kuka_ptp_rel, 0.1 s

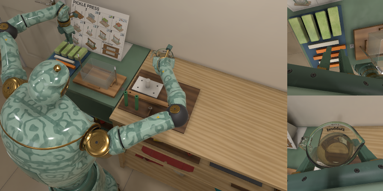R joints 120 43 -110 92 -115 39 26, 699 -176 205, 73 36 -58, 44 -90 0, 85. L joints 135 54 -122 83 -105 109 -26, 539 387 178, -1 0 -100, -26 -97 0, 20. Torso joints 261. Base. Camera -149 -571 1123, 51 31 -81, 55 -84 2

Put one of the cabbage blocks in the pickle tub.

R: PTP_REL {A1 -0.03, A2 -0.01, A3 0.00, A4 -0.05, A5 0.05, A6 -0.03, A7 -0.05}
R: GRIP(74.6)
L: PTP_REL {A1 -2.07, A2 -0.45, A3 -0.13, A4 -5.34, A5 0.21, A6 -0.58, A7 1.10}
